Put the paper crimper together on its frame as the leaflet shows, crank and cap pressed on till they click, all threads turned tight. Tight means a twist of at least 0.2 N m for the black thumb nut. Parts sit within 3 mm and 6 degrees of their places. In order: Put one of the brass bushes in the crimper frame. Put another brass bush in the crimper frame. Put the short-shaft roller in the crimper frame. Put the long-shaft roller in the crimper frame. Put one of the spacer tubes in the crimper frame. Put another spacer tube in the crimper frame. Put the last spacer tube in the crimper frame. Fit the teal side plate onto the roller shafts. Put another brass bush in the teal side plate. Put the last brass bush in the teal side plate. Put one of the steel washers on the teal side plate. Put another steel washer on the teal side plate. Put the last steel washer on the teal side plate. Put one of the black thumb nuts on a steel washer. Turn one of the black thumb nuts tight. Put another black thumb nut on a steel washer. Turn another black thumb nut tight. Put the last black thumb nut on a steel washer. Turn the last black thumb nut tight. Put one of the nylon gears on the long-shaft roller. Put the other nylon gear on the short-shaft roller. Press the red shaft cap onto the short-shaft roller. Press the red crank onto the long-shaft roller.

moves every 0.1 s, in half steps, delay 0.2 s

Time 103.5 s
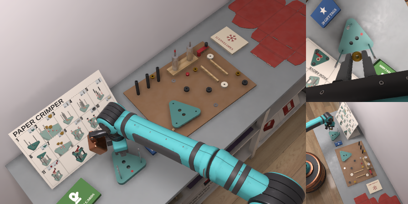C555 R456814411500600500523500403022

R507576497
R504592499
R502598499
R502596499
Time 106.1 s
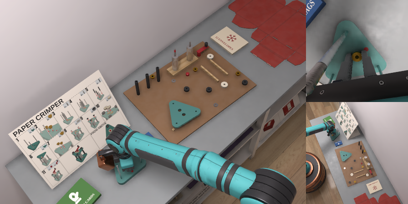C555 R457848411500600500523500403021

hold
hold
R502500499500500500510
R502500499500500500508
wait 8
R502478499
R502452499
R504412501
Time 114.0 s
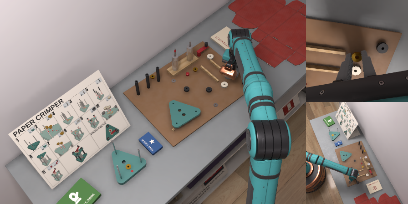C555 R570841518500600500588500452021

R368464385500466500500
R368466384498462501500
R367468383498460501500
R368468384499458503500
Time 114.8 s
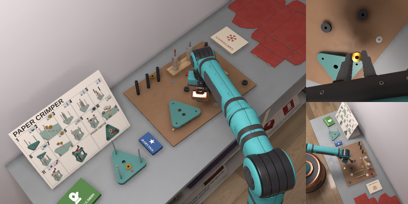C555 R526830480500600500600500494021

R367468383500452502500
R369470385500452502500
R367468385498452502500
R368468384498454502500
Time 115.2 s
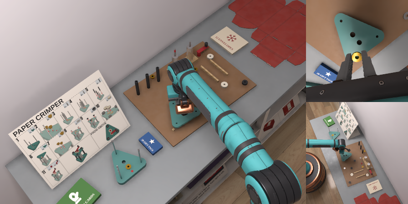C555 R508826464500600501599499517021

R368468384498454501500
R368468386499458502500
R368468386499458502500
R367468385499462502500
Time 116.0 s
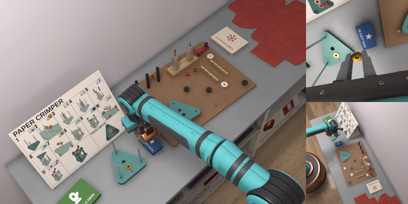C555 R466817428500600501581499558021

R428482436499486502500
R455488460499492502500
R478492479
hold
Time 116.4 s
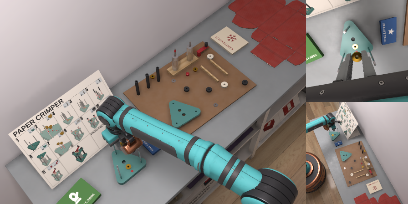C555 R452814416500600500575500566021

hold
hold
hold
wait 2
R506496500
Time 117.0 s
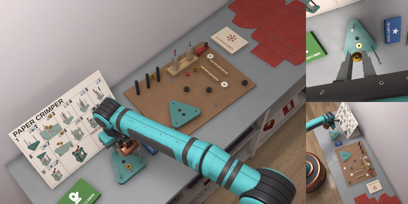C555 R451814416500600500575500566021

hold
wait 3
R502514501
R500534503
R497558503
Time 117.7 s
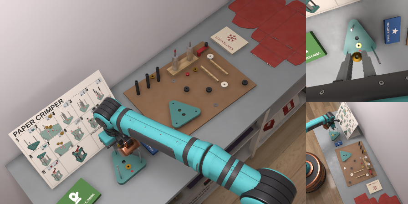C555 R452814416500600500575500566021

R499576502
R500590500
R503600500
R503596500
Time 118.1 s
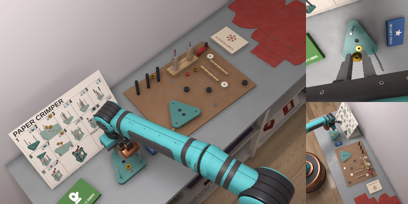C555 R451823417500600500575500566021

R503586500
R503568497
R503550497
R503528497
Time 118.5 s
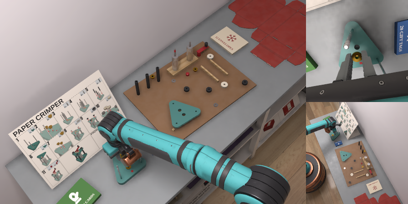C555 R451839417500600500575500566021

hold
R503502500
hold
hold
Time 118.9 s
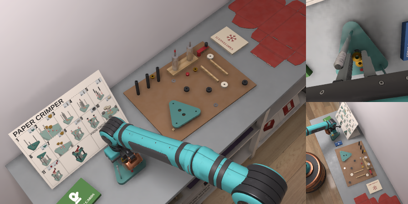C555 R451844416500600500575500566021

R503498500500500500507
R502498501
R502502501
R500506500
R501510498
R501512498
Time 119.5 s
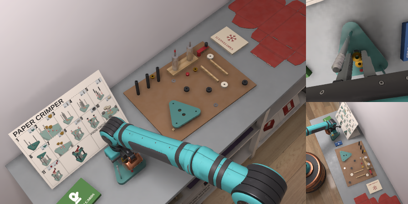C555 R451845417500600500575500566021

R503512500
R503514500
R503512500
hold
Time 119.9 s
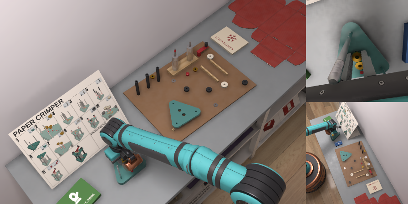C555 R451847417500600500575500566021

hold
hold
R501500498500500500510
R501500498500500500508
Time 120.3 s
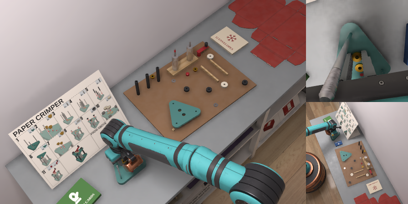C555 R451848417500600500575500566021

hold
hold
hold
hold
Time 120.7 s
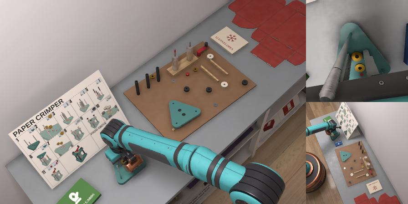C555 R451848417500600500575500566029

R501478498
R503454500
R504420501
R508392507500500500519
R516372525500504500500
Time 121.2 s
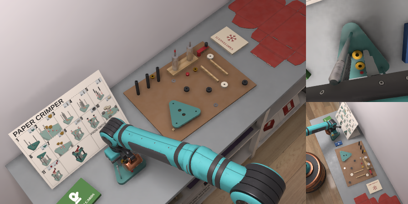C555 R451843417500600500575500566029

R527362545500508500500
R543370572500514500500
R556386595500516500500
R568412616500518500500
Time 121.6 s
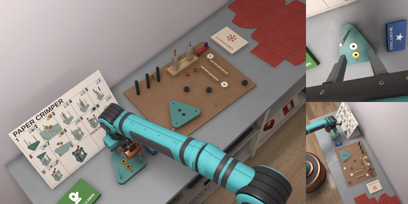C555 R454823423500600500577500564048

R576436630500520500500
R580456640503522500500
R582470644503524500500
R584478645503524499500
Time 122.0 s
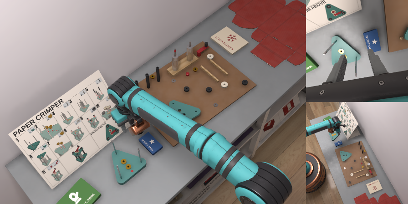C555 R465811442500600499583501555048

R584482646501526498500
R584482647501526498500
R584482646501528498500
R585482645500528500500
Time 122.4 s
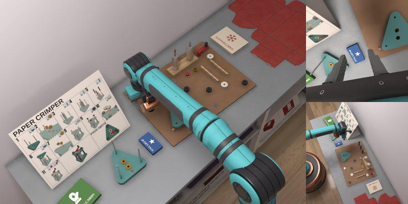C555 R478808465500600500590500543048

R585482646502528501500
R584484647502526501500
R583484645503526499500
R583484647502526499500
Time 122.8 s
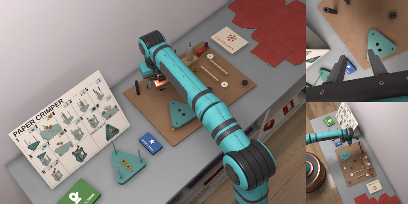C555 R491805488499600499596501529048

R583482647501526498500
R583482645500526498500
R582484644500524498500
R583490645502522500500
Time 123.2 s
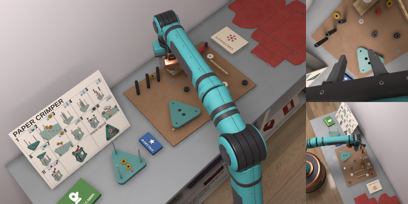C555 R503802512500600499599500516048

R581498643502522500500
R581518640502520500500
R576540633502518498500
R562568610502514498500
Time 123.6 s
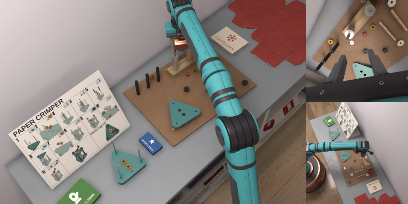C555 R516801535499600499600501503048

R545588580502510500500
R527588548
R515576524
R506548508
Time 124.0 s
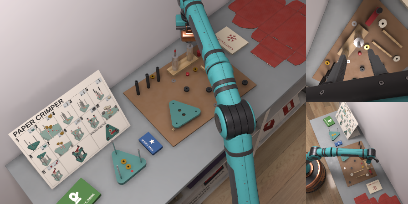C555 R525814550500600500600500497048

hold
R500506498
hold
hold
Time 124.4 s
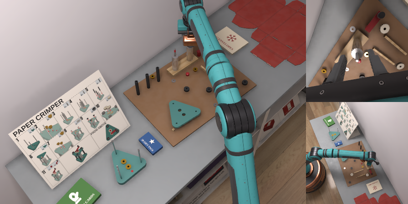C555 R526820551500600500600501497048

hold
hold
R496498498
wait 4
R500512494
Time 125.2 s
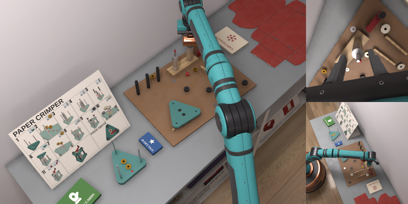C555 R525820551500600500600500497048

R502526492
R502542492
R502546494
R500540496
R500530498
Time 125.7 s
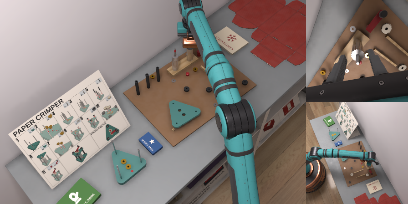C555 R525826551500600500600500497048

R500516496
R500508498
hold
hold
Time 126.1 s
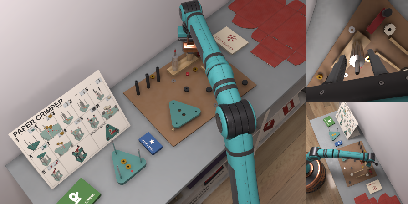C555 R526830551500600500600500497048

R500496498500500500460
R500496498500500500460
R500496498500500500460
R500496498500500498490
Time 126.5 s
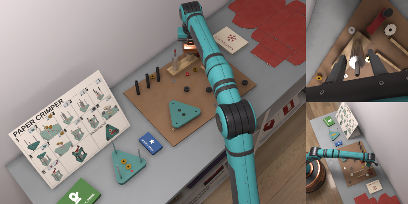C555 R526830551500600500600500497031

R500496498500500498490
R500496498500500500490
hold
hold
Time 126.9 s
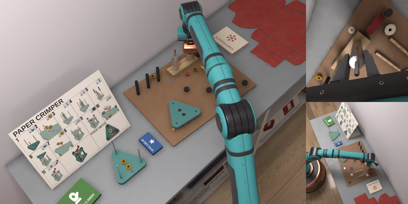C555 R526830551500600500600500497029

hold
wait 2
R498476496
R498450496
R494414488
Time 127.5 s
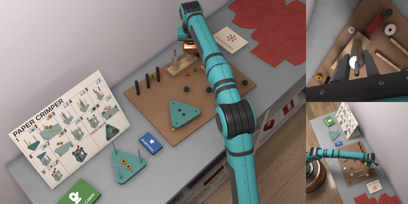C555 R526830551500600500600500497029

R487390474
R470382445
R453386414
R436408382500502498500
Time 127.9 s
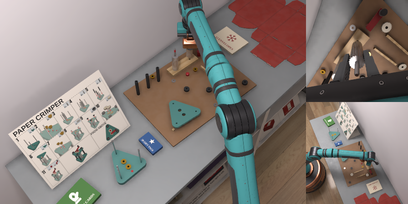C555 R524818549499600500600501497029

R427430364
R419456355
R418472351
R417482347
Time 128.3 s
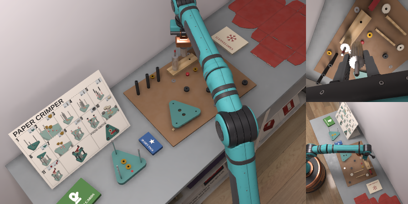C555 R513803528501600500600499496029

R417486345
R417488345500502502500
R417488347
R417488348
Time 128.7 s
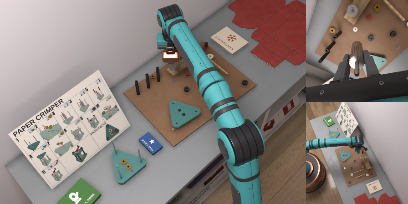C555 R501802507501600501600499496029

R418486348
R418488346
R418486346498502500500
R418488348
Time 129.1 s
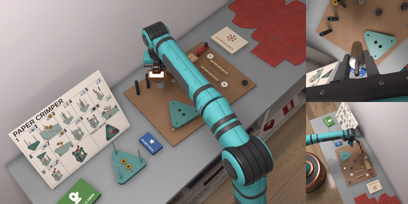C555 R486800480500600501600500495029

R418488348
R417488349
R418488347
R418488347
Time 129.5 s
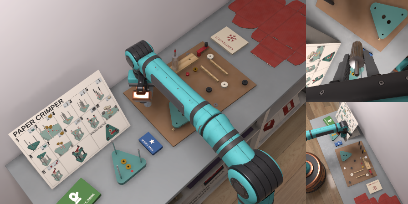C555 R473799456501600501600499494029

R418488349498502502500
R423488357
R430488370
R444490392
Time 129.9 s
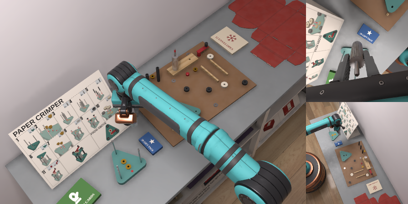C555 R461797435501600501600499493029

R456492417
R472494448
hold
hold
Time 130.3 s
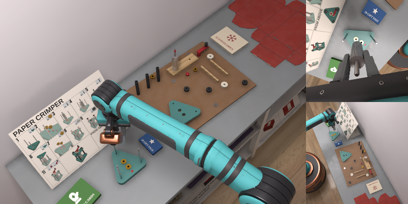C555 R452797418500600500600500493029

hold
hold
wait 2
R504496500
R506496500
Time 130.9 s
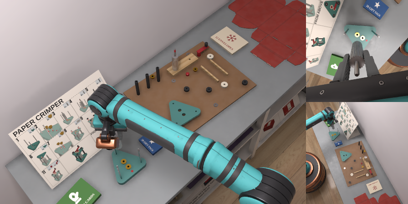C555 R451796416500600500600500493029

hold
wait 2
R504512500
R502530500
R502554502
